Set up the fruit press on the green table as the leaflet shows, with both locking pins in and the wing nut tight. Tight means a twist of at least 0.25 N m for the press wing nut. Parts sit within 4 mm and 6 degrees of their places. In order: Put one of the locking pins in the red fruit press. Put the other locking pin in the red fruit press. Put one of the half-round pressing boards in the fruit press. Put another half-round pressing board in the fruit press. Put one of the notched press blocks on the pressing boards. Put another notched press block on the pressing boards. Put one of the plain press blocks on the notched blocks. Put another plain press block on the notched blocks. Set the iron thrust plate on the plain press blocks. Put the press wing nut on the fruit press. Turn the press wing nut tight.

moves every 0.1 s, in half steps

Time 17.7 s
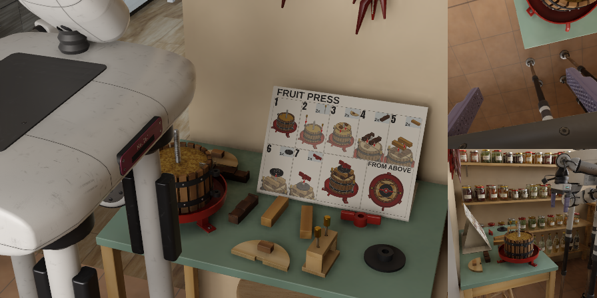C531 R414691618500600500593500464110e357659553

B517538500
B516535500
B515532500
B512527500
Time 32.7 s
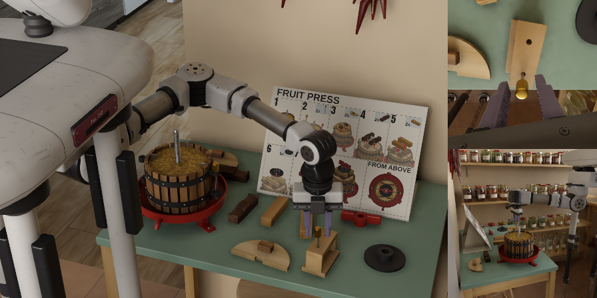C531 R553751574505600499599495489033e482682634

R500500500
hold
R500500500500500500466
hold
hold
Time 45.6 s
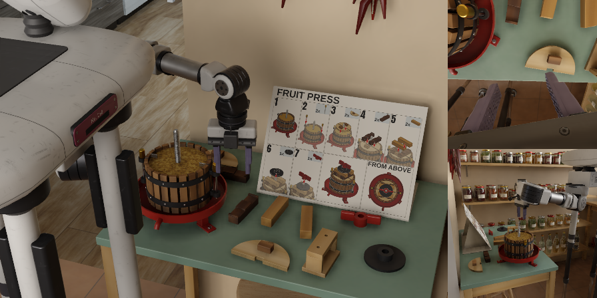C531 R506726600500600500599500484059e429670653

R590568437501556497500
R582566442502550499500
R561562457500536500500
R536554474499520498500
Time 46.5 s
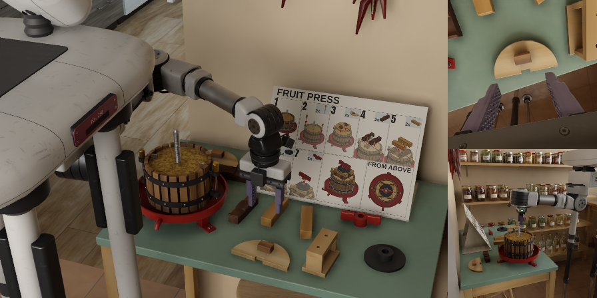C531 R523742589501600500588500452059e455679649

Re500470496
Re500436488
R498500501e498420485
Re499420479
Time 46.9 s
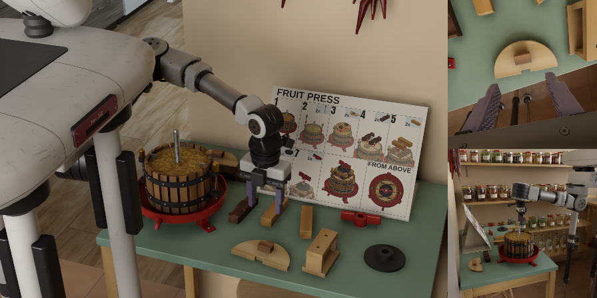C531 R523742589501600500588500452059e455668647

Re500424477
Re501426471
Re504426467
Re505430465
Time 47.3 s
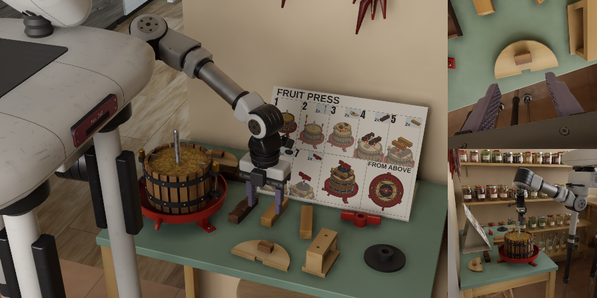C531 R523742589501600500588500452059e455652641

Re505444469
R501500502
hold
hold
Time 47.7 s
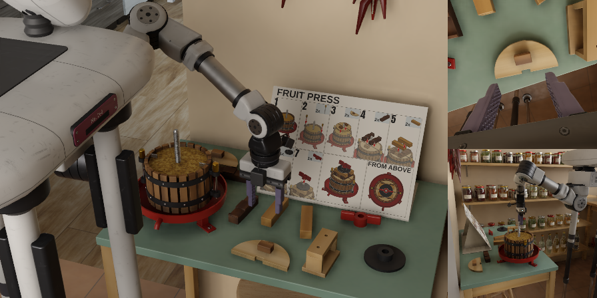C531 R523742589501600500588499452059e456645638

hold
R499532498e511538514
R501566497500502500500e520578530
R501586497e520616542
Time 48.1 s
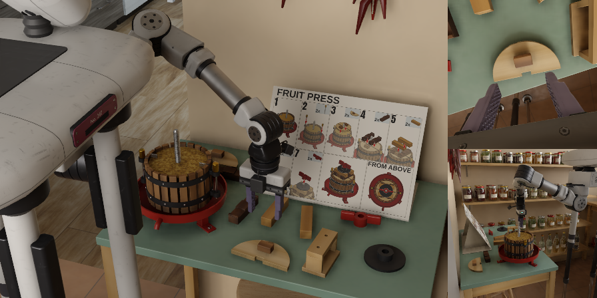C531 R523746589501600500588500452059e458653641

R502588499e520610530
R499584498500500500500e522580513
R499576498e519554505
R500562500500500500500e518538499
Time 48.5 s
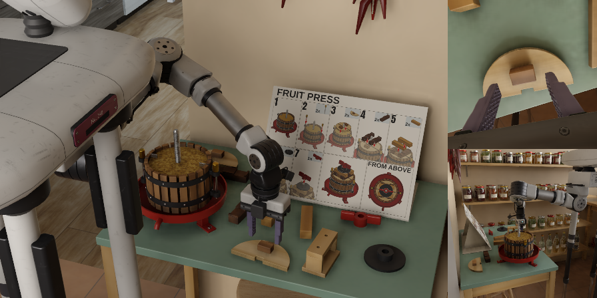C531 R523766589500600500587500452059e462671645

R500546500e512528500
R500524500e508512498
Re503502498
hold
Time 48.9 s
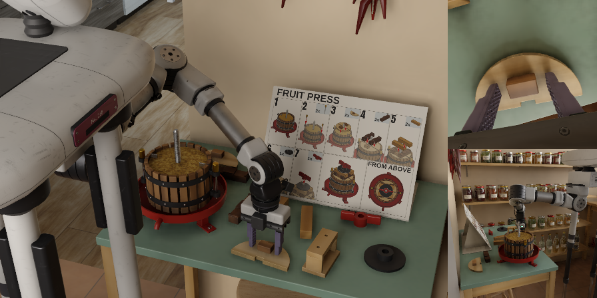C531 R523772589500600500587500452059e464675645

hold
R501500502500500500490
R502500503500500500460
R501500502500500500460
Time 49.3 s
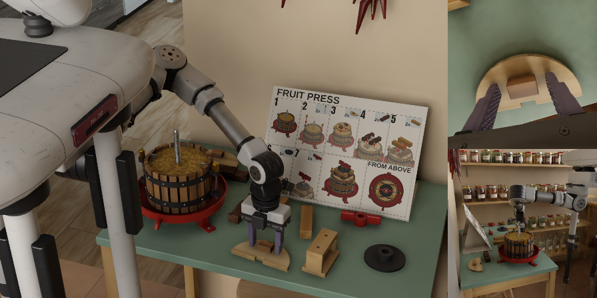C531 R523772589500600500587500452053e464675645

R500500500500500500460
R500500500500500500460
R500500500500500500490
R500500500500500500490
R500500500500500500490
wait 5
R500466500
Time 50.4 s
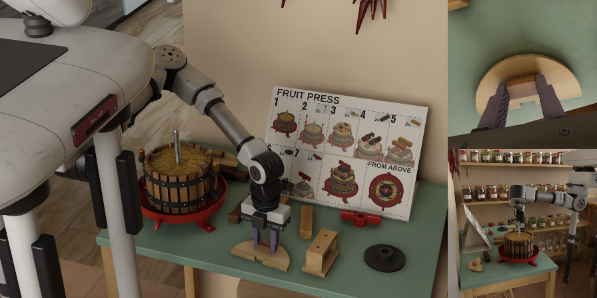C531 R523772589500600500587500452035e464675645

R501428502
R497394507
R492380514
R484374528e437456512
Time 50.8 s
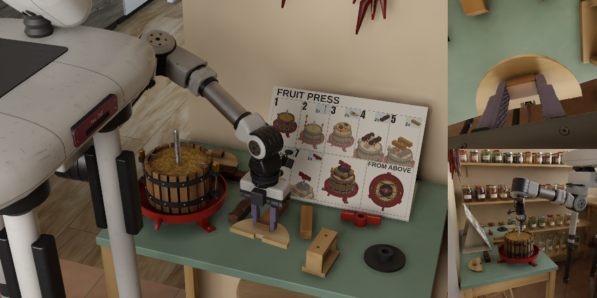C531 R522753590500600500587500451035e457663645

R474374543500498500500e421476519
R468386563e410498525
R461398584500496500500e404502522
R457416600e403502516
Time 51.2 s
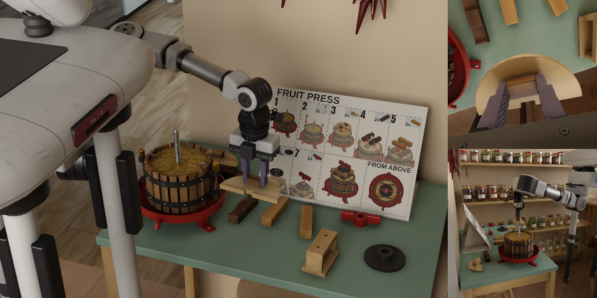C531 R517731600501600500588499452035e438661650

R454434611501496502500e403496509
R455454620501496502500e407498504
R455468627501494502500
R454484630500494500500
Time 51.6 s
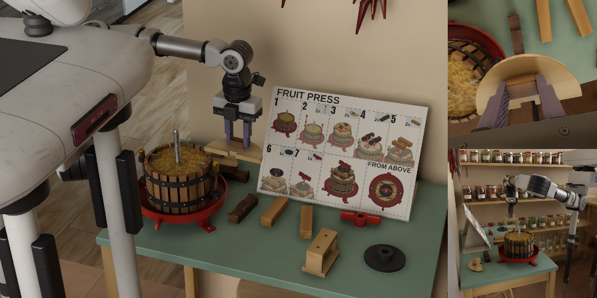C531 R506717627500600500589500455035e419661651

R448498628500492500500
R434514616501492502500
R418524597501492502500
R400530555502492499500
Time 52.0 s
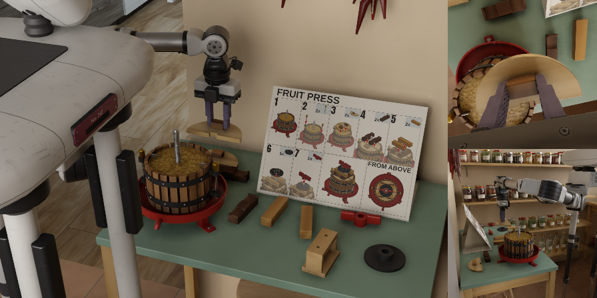C531 R493719651500600499592500460035e402665650

R391532516502492499500
R408530490
R436526482
R470516488
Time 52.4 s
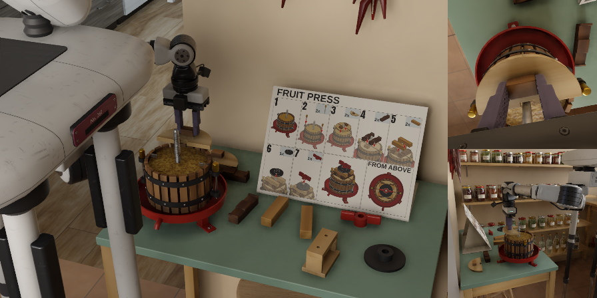C531 R474726652500600501593500463035e383669643

R491506496
hold
hold
R499504494503498498500
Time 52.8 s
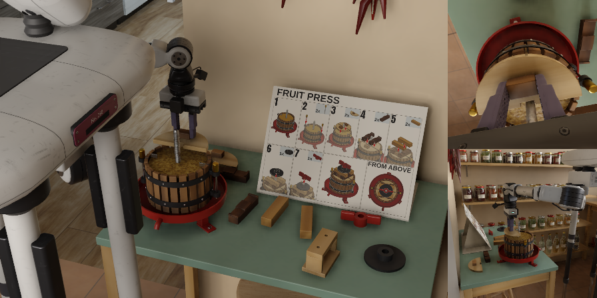C531 R473726651500600500593500463035e382669643

R497508488510498497500
R496514486513500495500
R497518488511500496500
R498518492
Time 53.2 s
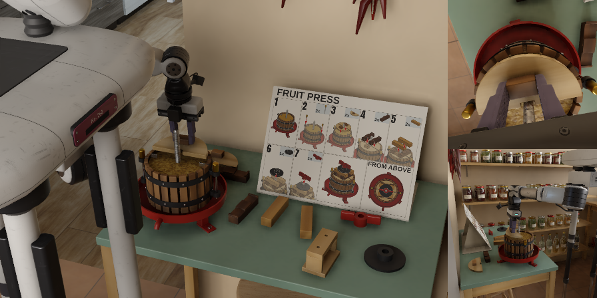C531 R472730649503600508593500464035e379670642

R500516496502500499500
R502514499
R500512500
R499508498
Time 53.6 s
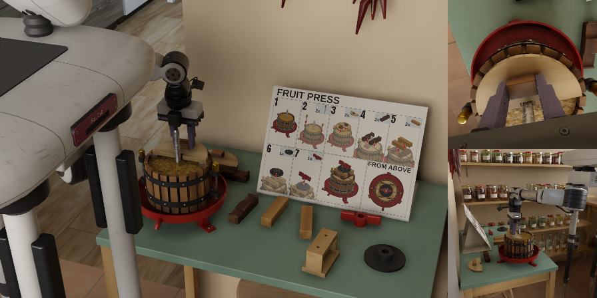C531 R472732648504600509593500464035e379671642

R497508495498500501500
R501508497495500503500
R500508500490500503500
R500508500489500504500
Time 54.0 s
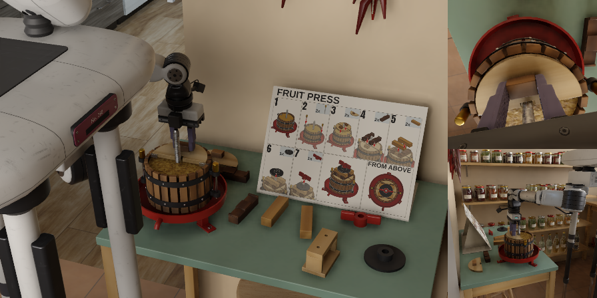C531 R472734648502600504593500464035e380672642

R500508500489500504500
R500506500
hold
R500502500
hold
R500500500500500500500
hold
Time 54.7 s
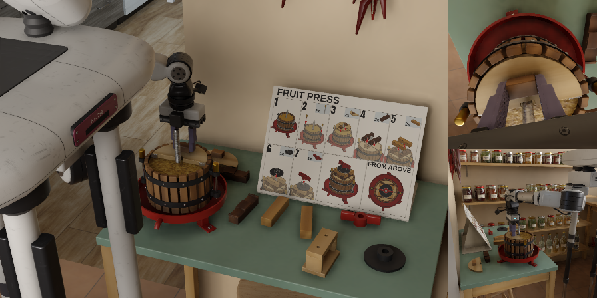C531 R472735648499600500593500464035e381673643

hold
hold
R500500500500500500510
hold
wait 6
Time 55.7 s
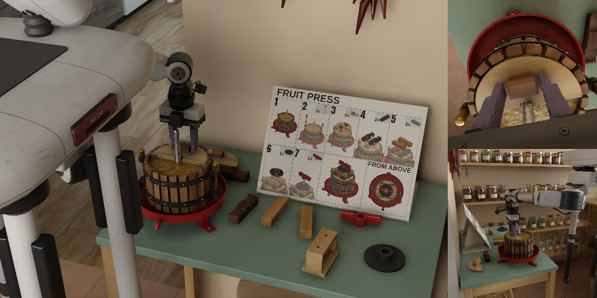C531 R472735648500600500593500464045e381673643

R500474500
R500448504
R509442523
R519458547500500500515
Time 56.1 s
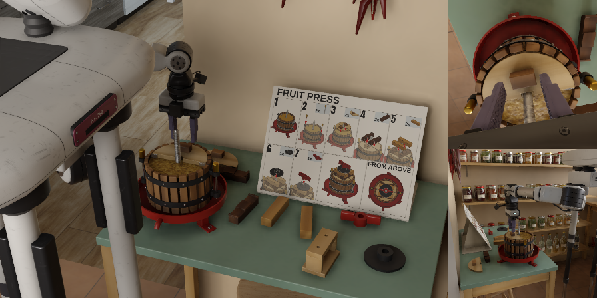C531 R472727650500600500593500464045e382669643

R532494581502500499500
R538528608503500498500
R540558614505502497500
R539574612508502498500
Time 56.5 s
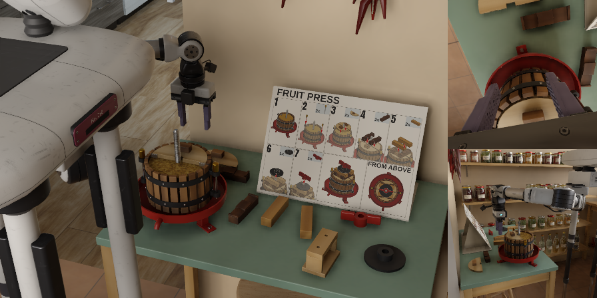C531 R480730670501600501593500463060e391673648

R537586606508502498500
R537590601508502498500
R537588597508502498500
R534584589508502498500
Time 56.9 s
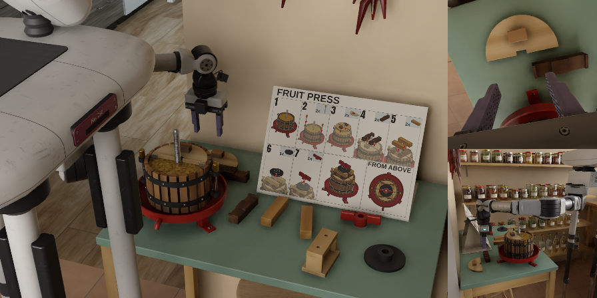C531 R488748692503600505593500462060e403683653

R526574564
R516562539
R509536518
hold
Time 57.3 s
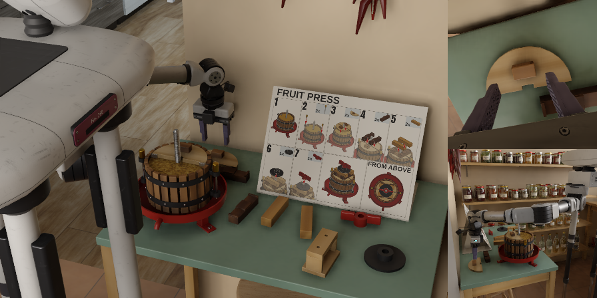C531 R492760701503600507592500462060e411690654

hold
hold
R505528501502502499500
R508552502
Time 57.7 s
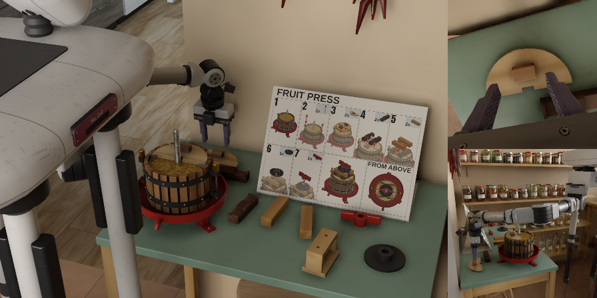C531 R492762702504600508592500461060e411691655

R507558503
R502546503
R500526500
hold
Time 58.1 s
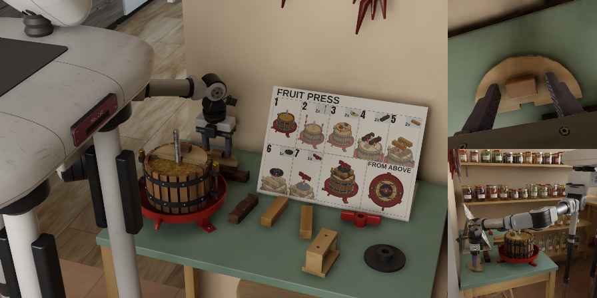C531 R493771702504600508592500461060e413696654

hold
hold
R500500500500500500460
R500500500500500500460
R500500500500500500460
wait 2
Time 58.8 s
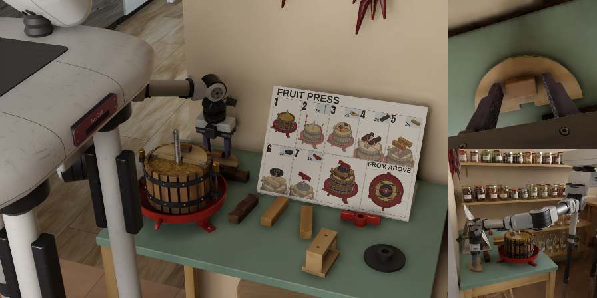C531 R493772702504600508592500461046e413696654

R500500500500500500460
R500500500500500500464
hold
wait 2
R501468502
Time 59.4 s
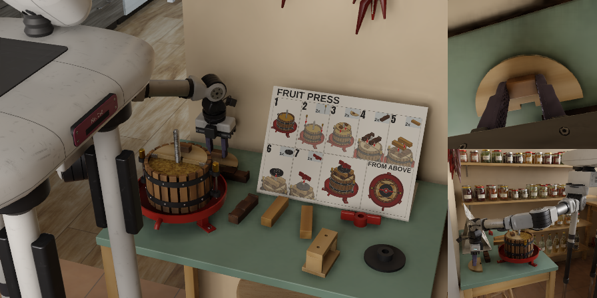C531 R493772702504600508592500461035e413696654

R501432502500496500500
R500396500500484500500
R500380496500472500500
R502372487500456500500
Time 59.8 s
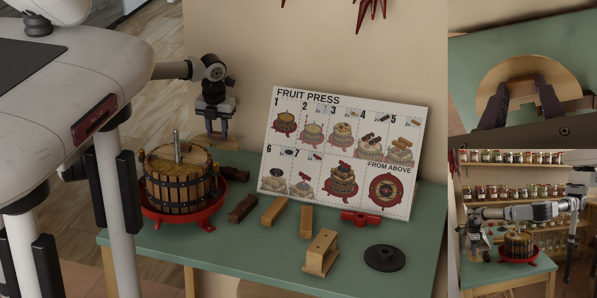C531 R493752702503600509596500471035e411686655

R502372480500444500500
R500382469500436500500
R498396457500432500500
R497414448500428500500
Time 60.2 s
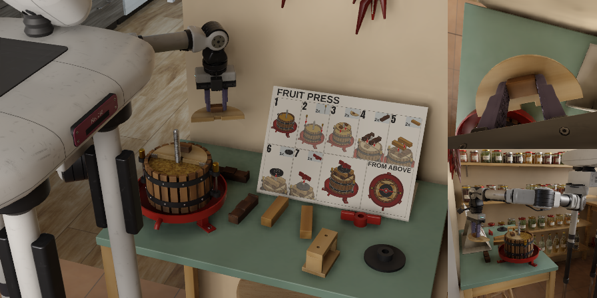C531 R493728695499599510599499516035e410671653

R495426440500428500500
R491438433498428501500
R489444430497428499500
R487450424499428498500
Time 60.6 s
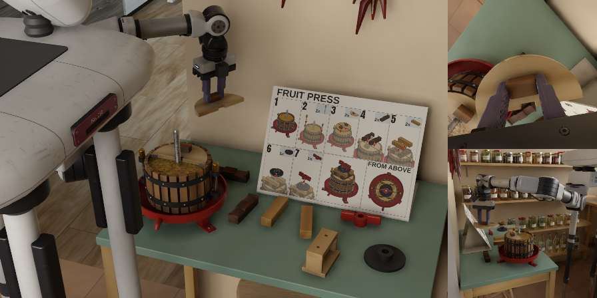C531 R492714681494600508577499563035e408661650

R485454420500428500500
R481460418498428501500
R480466416497430499500e476482487
R478470413499428498500e472496491
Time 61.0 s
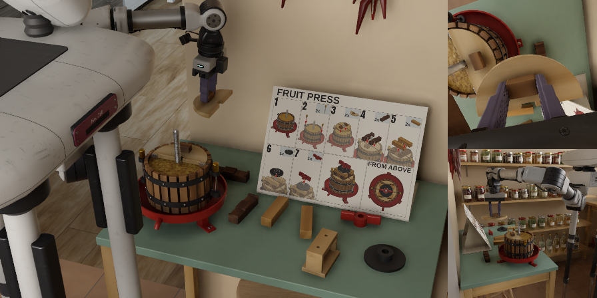C531 R488705664491600504536499593035e403653646

R476474412499428498500e471490487
R474476413498428501500e472492489
R473480411498428501500e471490487
R472486414497428499500e470496488
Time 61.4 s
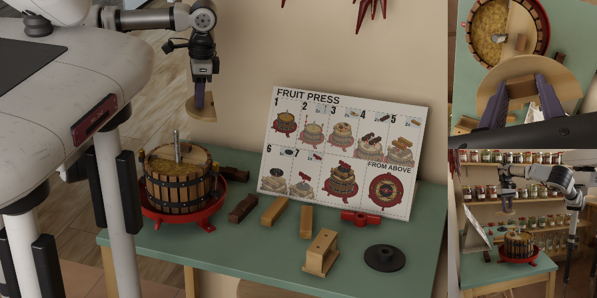C531 R483701647491600500490499600035e397651643

R470490415499428498500e466498485
R468496419499428498500e465506488
R467502424497428499500e462506488
R465510430497428499500e462514490
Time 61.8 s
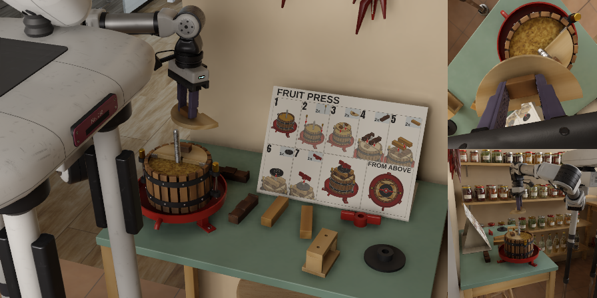C531 R476699630492600496442499581035e390651640

R463520438497430499500e458518488
R460542456499436498500e448516480
R458564476499448498500
R463586508500470500500
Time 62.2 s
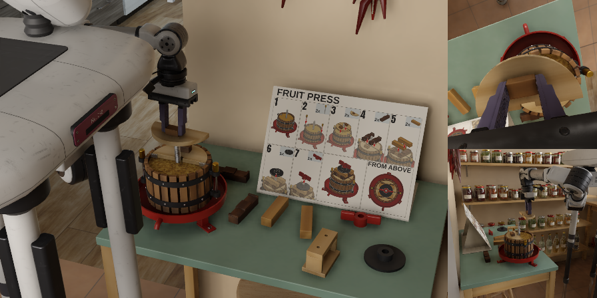C531 R467708619496600493409500541035e379654636

R474596534
R486584539
R494562529500500500500
R498532515
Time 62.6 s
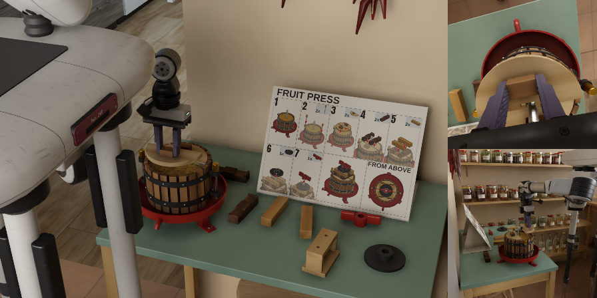C531 R463726625496600492407499537035e375662636

hold
R501500502
hold
hold
R500504504494500501500
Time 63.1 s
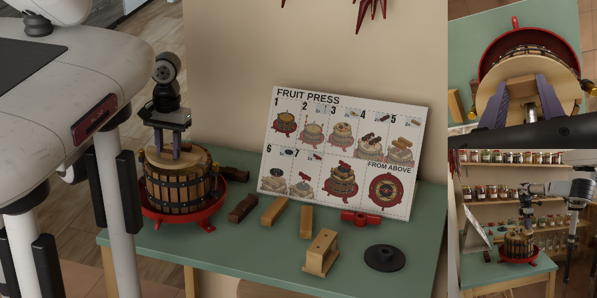C531 R463727626496600492407499537035e375662637

R502508511489500502500
R504512514486500504500
R505516513489500504500
R504516507492500502500
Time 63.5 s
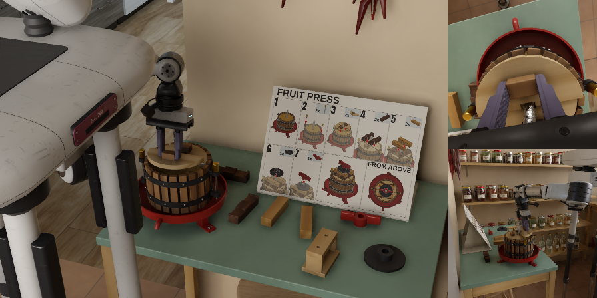C531 R464729629494598484407500537035e377665639

R501514502
R500514500
R500512500
R501508502503500501500
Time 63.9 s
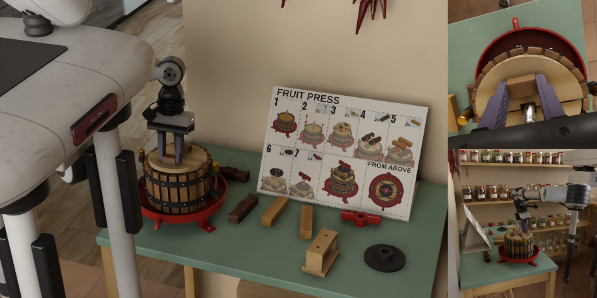C531 R464732629494598482407501536035e377667640

R502506503
R501506502505500497500
R500508500509500495500
R499508498511500496500
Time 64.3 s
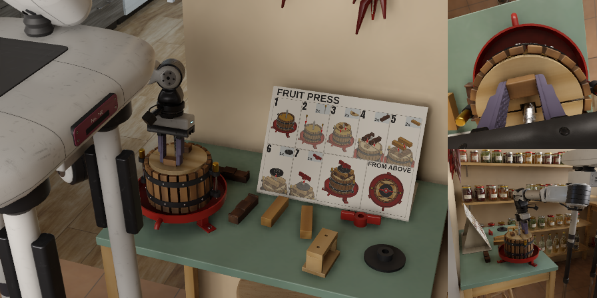C531 R464734629495599486407501536035e377667639

R499508498511500496500
hold
hold
hold
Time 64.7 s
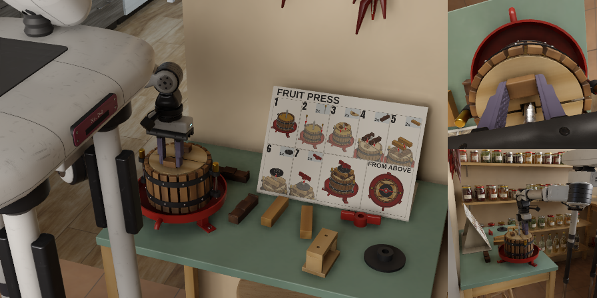C531 R464735629497600492407500536035e376666638

R499502498499500498510
hold
hold
hold
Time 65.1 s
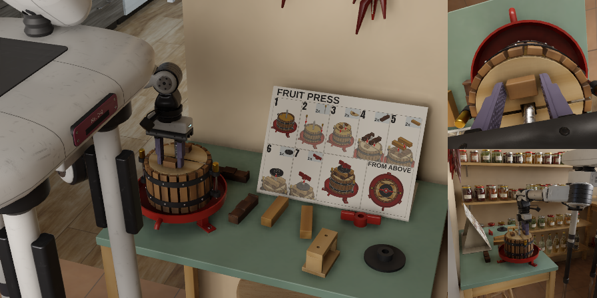C531 R464735629497600492407501537045e375666638

hold
hold
R501474502
R502448503501498502500
R503430498501492502500e502470492
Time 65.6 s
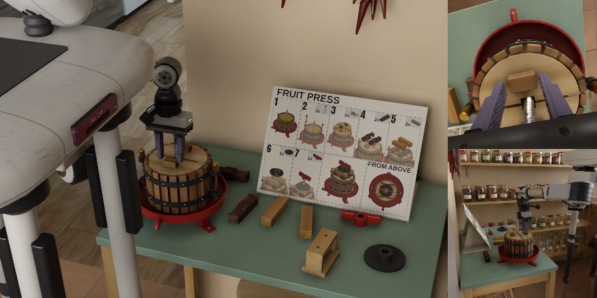C531 R464730629497600492407500536045e375664637

R507426489498482501511
R520420486495462503500
R533420489493444504500e532470507
R550434510493434504500e542486519
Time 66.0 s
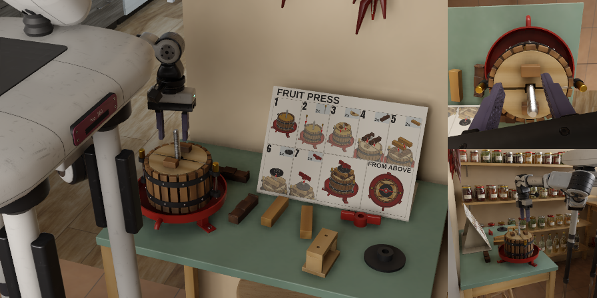C531 R468713627498599489401499511056e378656636

R559456540493432504500e548506530
R564482569492432502500e552508529
R564504588491432501500e550506526
R559526600491436501500
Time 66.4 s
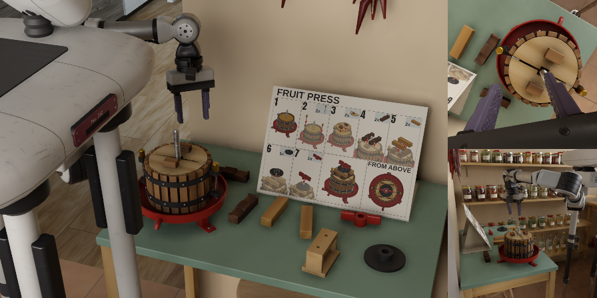C531 R481708639503599483407497462056e389657642

R553544606494440501500
R545564603496446500500
R536578600496450498500
R526590591498454497500
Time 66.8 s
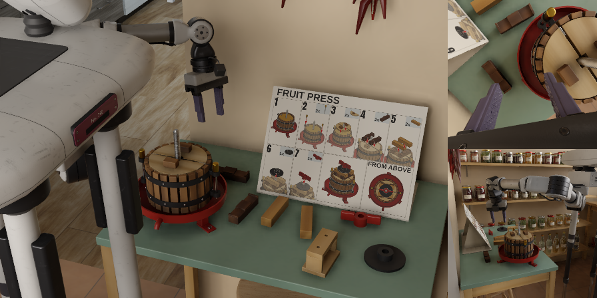C531 R490717658509598481427494432056e398661647

R520600581498458497500
R514612566499462498500
R508618556499466498500
R503618540501474497500e505568513
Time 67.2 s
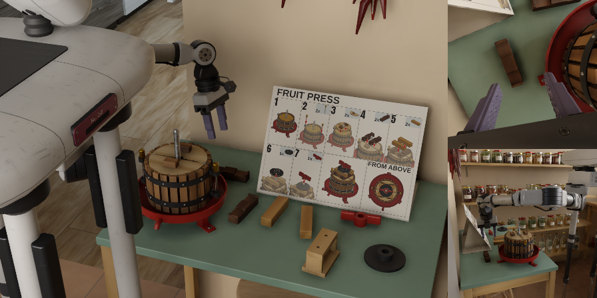C531 R495741675517597482453492412056e402673651

R499614526501480497500
R498594513501488497500
R499568505502494499500
R500536500
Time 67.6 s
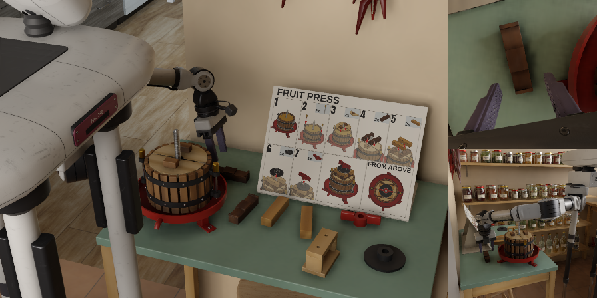C531 R495759679520597484462493408056e402684653

R500514500
R500502500500500500500
hold
R502504499
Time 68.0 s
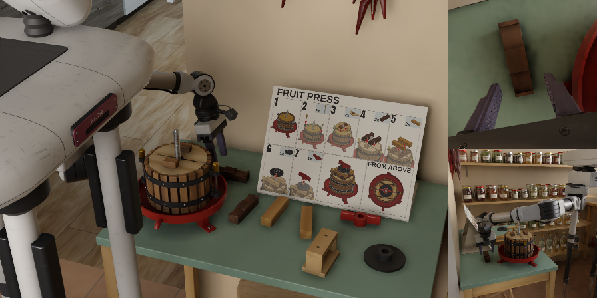C531 R495763680520597484463493408056e402685653

R511526496
R521550492
R520556490
R514546492
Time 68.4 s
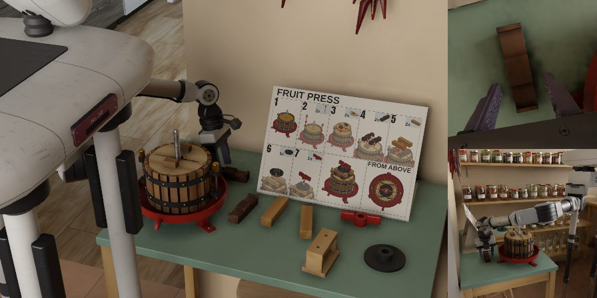C531 R497769679520597484462493408056e406689654

R506526494
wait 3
R500500500500500500460
R500500500500500500460
R500500500500500500460
